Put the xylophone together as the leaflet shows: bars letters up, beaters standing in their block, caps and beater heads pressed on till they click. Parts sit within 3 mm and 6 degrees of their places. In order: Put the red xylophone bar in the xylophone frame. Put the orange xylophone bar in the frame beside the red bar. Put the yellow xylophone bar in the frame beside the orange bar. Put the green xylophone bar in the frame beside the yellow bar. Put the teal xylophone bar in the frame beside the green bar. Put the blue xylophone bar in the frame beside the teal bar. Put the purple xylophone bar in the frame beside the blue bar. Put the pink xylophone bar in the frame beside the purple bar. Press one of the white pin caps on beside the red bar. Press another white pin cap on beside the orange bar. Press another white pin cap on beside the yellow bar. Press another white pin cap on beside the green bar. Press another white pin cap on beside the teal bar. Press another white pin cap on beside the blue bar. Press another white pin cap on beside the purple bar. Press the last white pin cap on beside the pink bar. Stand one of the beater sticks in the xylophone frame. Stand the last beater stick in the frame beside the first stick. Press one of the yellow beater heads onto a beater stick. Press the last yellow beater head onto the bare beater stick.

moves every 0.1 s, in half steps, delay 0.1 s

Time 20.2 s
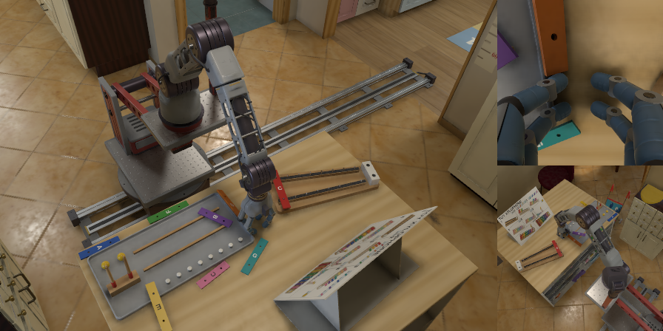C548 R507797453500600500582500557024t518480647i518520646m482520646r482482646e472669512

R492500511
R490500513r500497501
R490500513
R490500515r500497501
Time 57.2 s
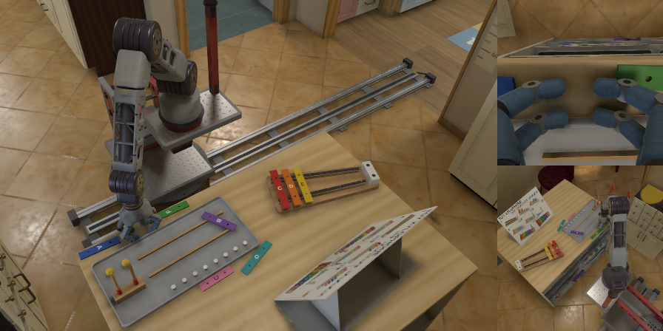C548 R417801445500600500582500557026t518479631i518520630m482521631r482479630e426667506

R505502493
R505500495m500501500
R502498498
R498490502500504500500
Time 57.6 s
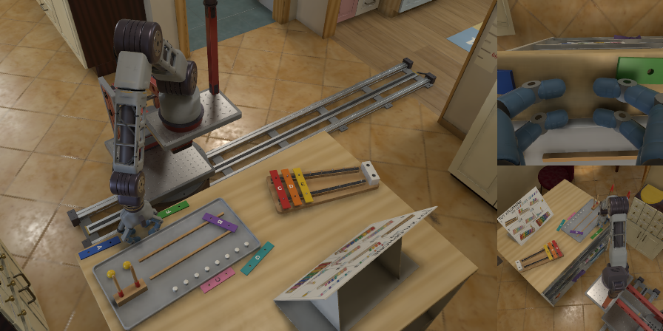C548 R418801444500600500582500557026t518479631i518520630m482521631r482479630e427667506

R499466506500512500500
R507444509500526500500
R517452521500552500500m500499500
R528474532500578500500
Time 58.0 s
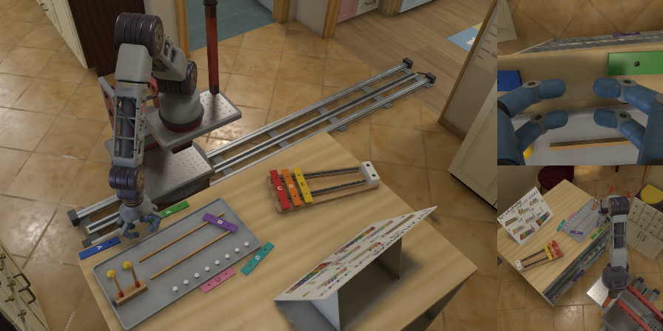C548 R420792446500600500593500538026t518479631i518520630m482522631r482479630e428662512

R532490535500588498500
R530496532502590498500
R528498532502592498500
R530500532500592498500
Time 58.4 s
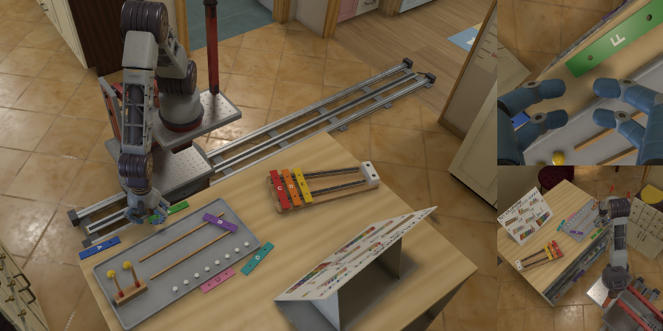C548 R425790453500600500598500480026t518479631i518520630m482521631r482479630e432658518

R532500535500590498500
R533500537500586498500
R537502539500570500500
R535504539502548500500
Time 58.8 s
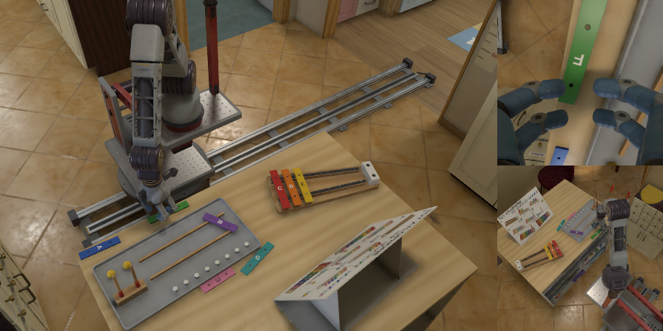C548 R433791462500600499561500421026t518479631i518520630m482521631r482479630e435655522

R523504525500524498500
R509502509500508498500
hold
hold
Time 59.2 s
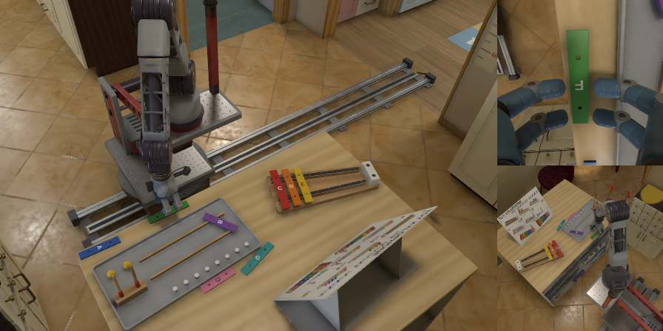C548 R436791465500600500552500415026t518479631i518520630m482521631r482479630e436654524

R491504495
R481510489
R476514487
R474516486
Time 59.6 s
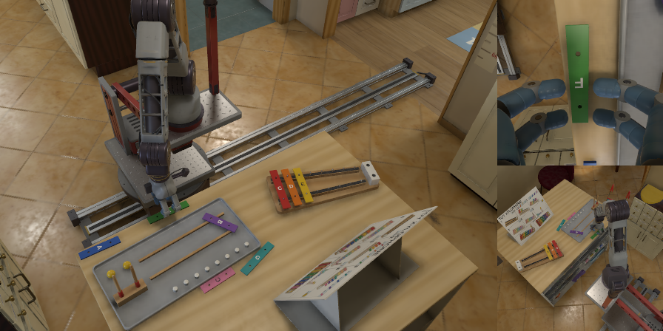C548 R434792464501600500552500415026t518479631i518520630m482521631r482479630e435656521

R474518484
R474522486
R483526492
R493526495
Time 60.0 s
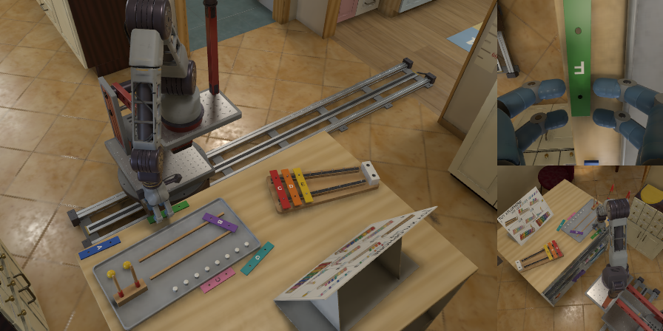C548 R428797461501600500553500415026t518479631i518520630m482521631r482479630e432659516

R498524498
R498520500
R500512502
hold
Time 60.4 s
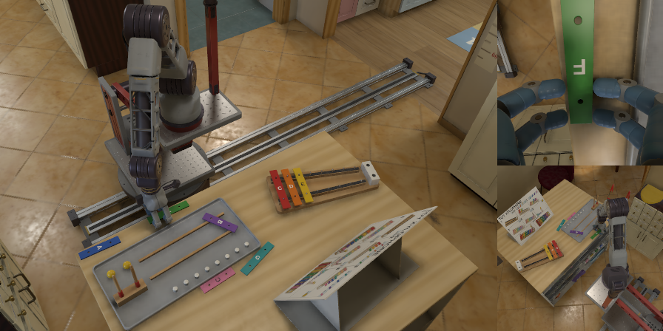C548 R428802461501600500553500415026t518479631i518520630m482521631r482479630e432661513

R500500500
hold
Rt500502500i500499501m500498500r500501501
Rt500505500i500496501m500495500r500505501
Ri500495500m500495500r500505500
Rt500499500i500499500m500499500r500502500
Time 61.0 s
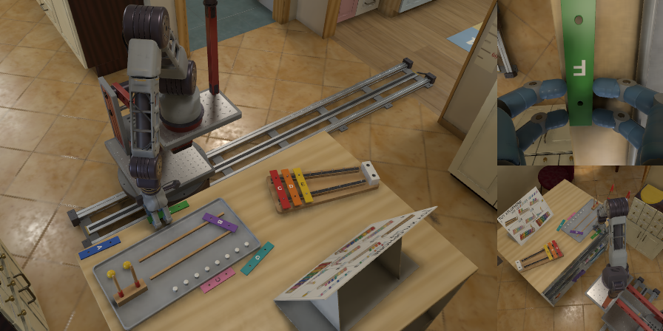C548 R428802461501600500553500415022t518481631i518519631m482519631r482481631e432661513

Rt500502498i500495497m500495497r500504497
Ri500494497m500494497r500505497
R500502500t500503498
Ri500496498
hold
R500502500
R500498500
R504486501
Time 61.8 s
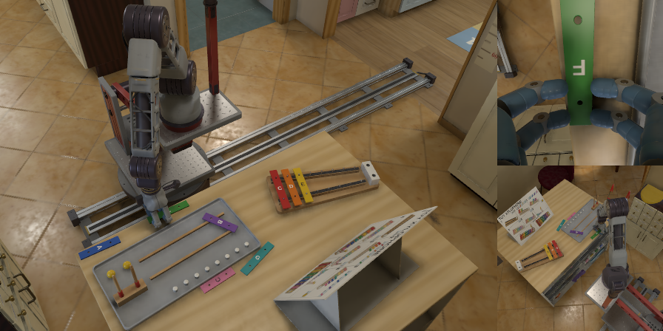C548 R428801461501600500552500415021t518482630i518518630m482518631r482482630e432661514

R508474503
R521472507500504500500t500503498i500494498m500494497r500506497
R537474511500510500500t500504498m500493496r500507497
R554478516500514500500i500493497m500492496r500508497
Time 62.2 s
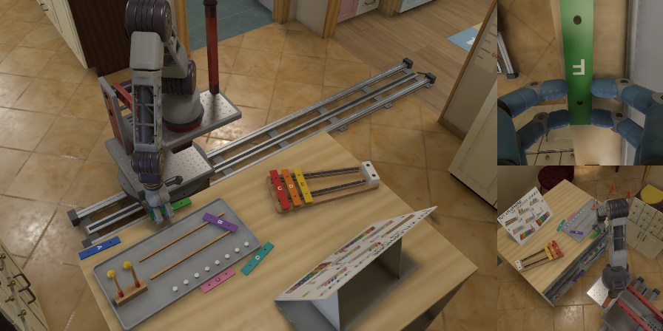C548 R433796462500600500550500413020t518482630i518518630m482518630r482482630e435657518

R564480519500518500500t500505497i500492496r500509496
R578486523502526500500t500506497i500491496m500491495
R587486526502532498500i500490495m500490495r500510495
R591488529500536498500t500507497m500489495r500511495
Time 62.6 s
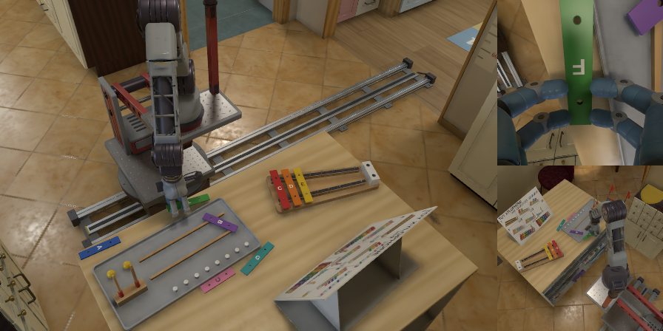C548 R449793467500600500533500405020t518482630i518518630m482518630r482482630e442655523

R593486529500540498500t500507496i500489494m500488494r500512494
R595488527500544498500
R593488527500546498500
R593488529500548498500
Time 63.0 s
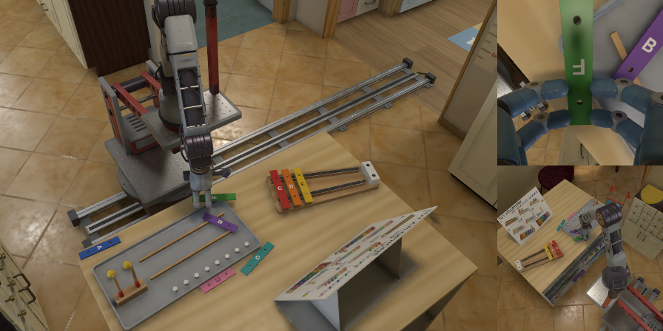C548 R469790473500600500501500400020t518482630i518518630m482518630r482482630e451653529

R593486529500548498500
R593488529502550498500
R593488529502550498500
R593488529500550498500
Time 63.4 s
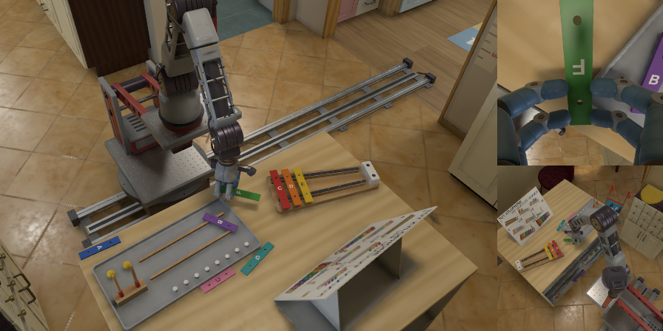C548 R489787479499600500465500407020t518482630i518518630m482518630r482482630e460653533

R593486529500552498500
R593488527500550498500
R593490527500548500500
R595492529500548500500
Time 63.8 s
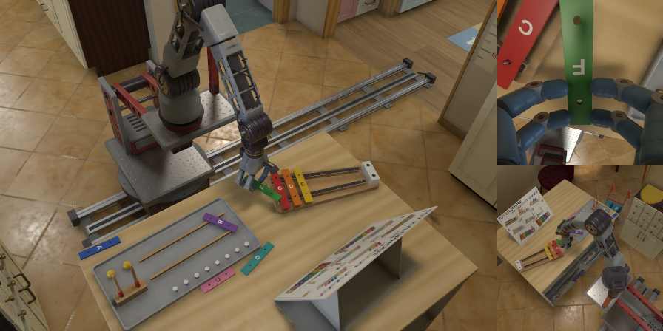C548 R512784486499600499429499429020t518482630i518518630m482518630r482482630e468654536

R593494529502546498500
R593496529500544498500
R593496529500542498500
R595498529500538498500
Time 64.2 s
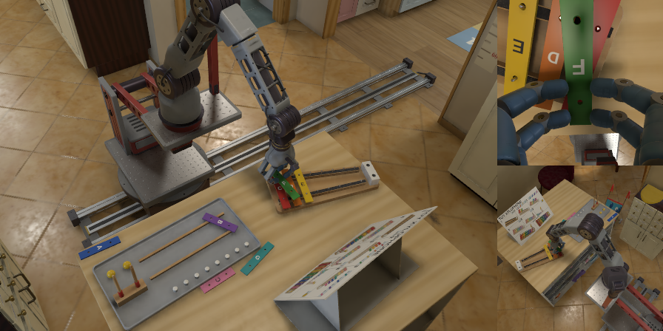C548 R530783492499600500412499452020t518482630i518518630m482518630r482482630e478657538

R593500527500534498500
R587504526500528498500
R575508524500522500500
R560512518500514500500
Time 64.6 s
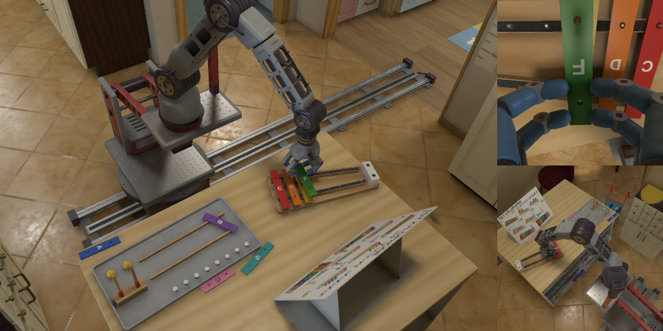C548 R548784497499600500404499473020t518482630i518518630m482518630r482482630e489662539

R543516512500506498500
R521510507500502498500
hold
R500500500
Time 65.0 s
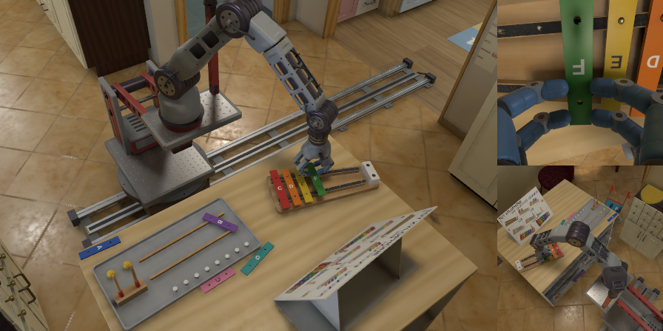C548 R554786499499600500403499476020t518482630i518518630m482518630r482482630e493664539

hold
hold
R498506502
R495512503500502500500
R496514501
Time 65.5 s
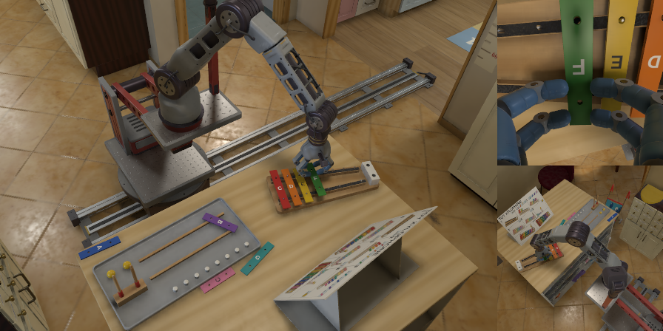C548 R554788499499600500403499476020t518482630i518518630m482518630r482482630e493665539

R498514500
R500516500
R500516500
R500512500
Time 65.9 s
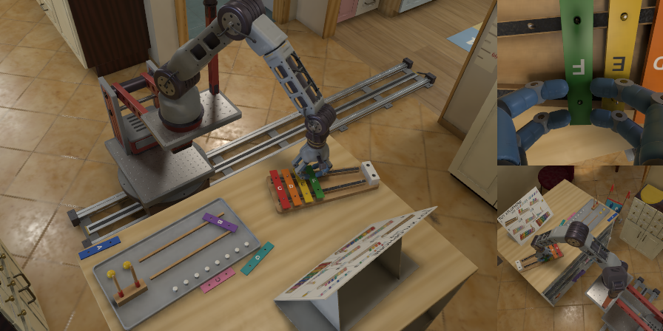C548 R554791499499600500403499476020t518482630i518518630m482518630r482482630e494666538

R500508500
hold
hold
hold
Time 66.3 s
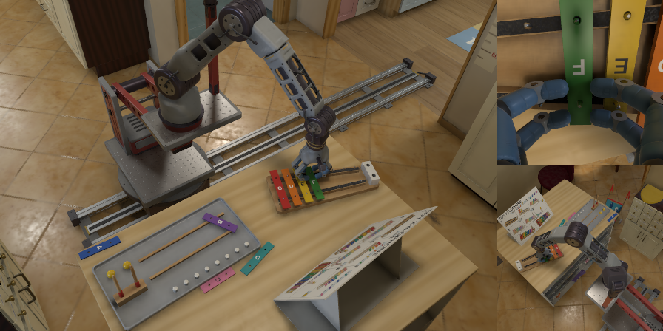C548 R554792499500600500403499476020t518481630i518518630m482518630r482482630e495666538

Rt500504498i500494497m500494497r500506497
Rt500500499i500499500m500499500r500501500
Rt500499500i500501500m500501500r500499500
hold
Rt500498500i500502500m500502500r500498500
Ri500503500m500503500r500498500
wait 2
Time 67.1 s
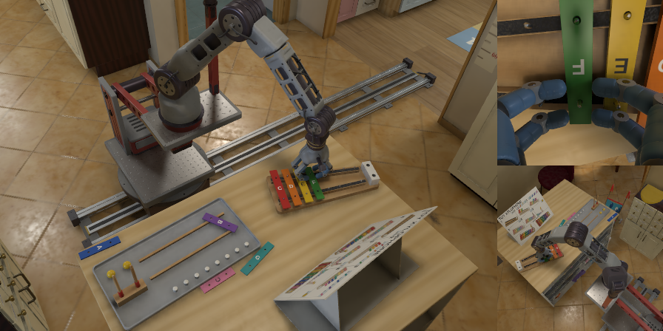C548 R554792499500600500403499476025t518479630i518520630m482520630r482480631e495667538

R500490500
R500472500
R500460500
R500458500
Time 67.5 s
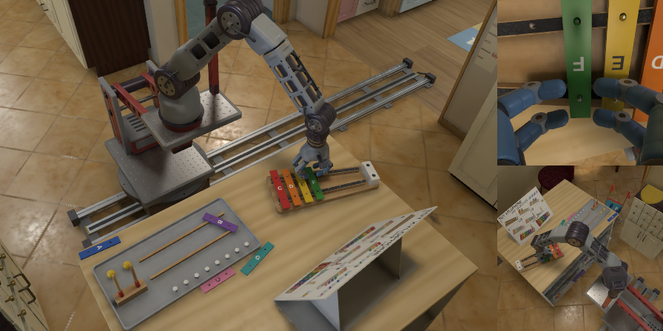C548 R554787499500600500403500476026t518479630i518521630m482521630r482479631e492664539

R500470500
R500486500
hold
hold
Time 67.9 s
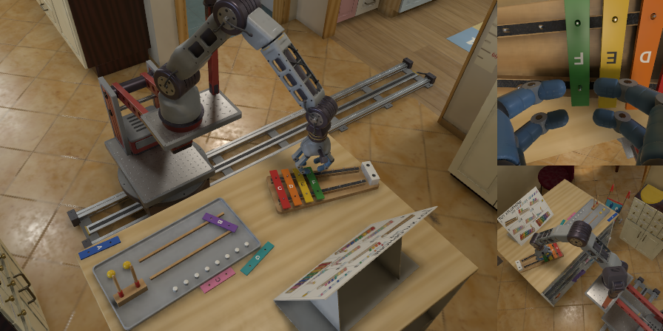C548 R554783499500600500403500476026t518479630i518521630m482521630r482479631e491663540

R493492493t500497500i500503500m500503500r500497500
R484484484t500493500i500506500m500507500r500493500
R474484472500502500500t500491501i500509500m500509500r500490500
R469490463500506502500t500490504i500511504m500511504r500489504
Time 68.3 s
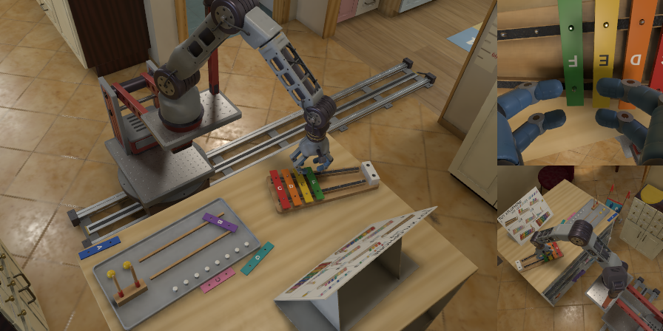C548 R550781496500600500403499477038t518473630i518526630m482527631r482473631e488662539

R463492459502510502500t500489508i500512508m500511508r500489508
R460494454502514502500t500489511i500512512m500511511r500490511
R458496454502516502500t500491512i500511512m500511512r500489512
R458500454502518502500t500491508i500510508m500511508r500489508
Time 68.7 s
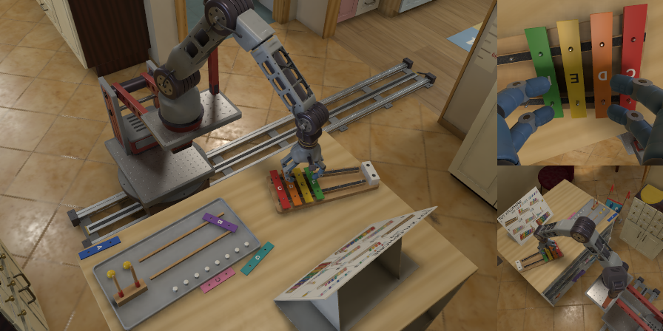C548 R541779485498600501401498488071t518458645i518544645m482544644r482456644e484661535

R458500454502520502500t500491504i500510504m500510504r500489504
R458500454501522504500t500490501i500510501m500510501r500490501
R458500454501524504500t500488500i500511500m500511500r500490500
R458500454501524504500t500488500i500511500m500511500r500489500
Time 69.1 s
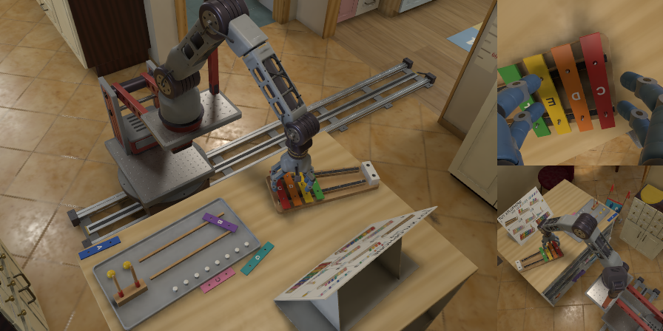C548 R533779477496600503400496503093t518446647i518555647m482555647r482445647e481662530

R458500454501524504500t501488500i500511500m500511500r500489500
R458502454501524506500t501488500i500511500m500511500r500489500
R458502452501526506500t500488500i500511500m500511500r500489500
R458500452501526506500i500508500m500508500r500491500
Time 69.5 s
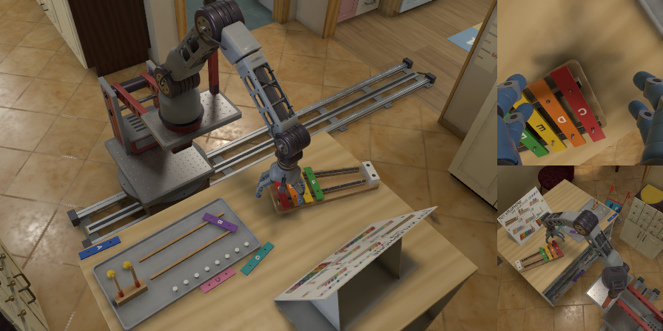C548 R524780466493600505403492522125t519429647i518570647m482570647r482431647e478664524

R458500454501524504500
R458500454501524504500r500499500
R458500454501524506500
R460500454499524506500
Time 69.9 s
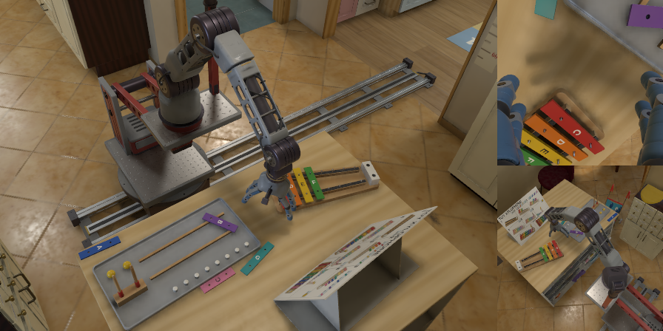C548 R514779456491599508409488539126t518426647i518574647m482574647r482426647e475667517

R458502454499524506500
R458504454501522506500
R458506454501520504500
R458508456499518504500
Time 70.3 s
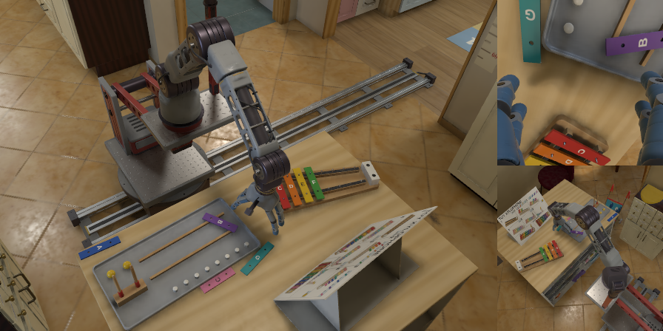C548 R505780446489599510417485554126t518426647i518574647m482574647r482426647e472670511

R462512456499516504500
R467516461499514504500
R470520468499510504500
R477520475500506502500
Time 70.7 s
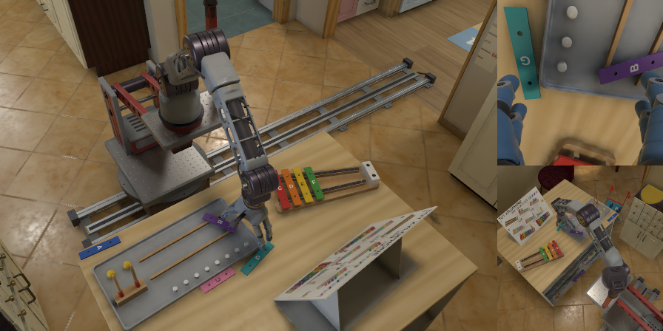C548 R498783438487599511424483562126t518426647i518574647m482574647r482426647e470675505

R482522481
R488516486
R493510493
R496504497
